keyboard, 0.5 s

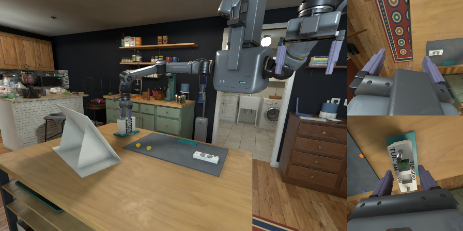R -342 291 1148, -1 100 0, -84 -1 54, 63. L 336 -38 432, 0 100 0, -73 0 69, 94. Base. Camera 432, 1 23 97, 100 -5 0

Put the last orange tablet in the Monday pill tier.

R> d43 r5 s46 e10
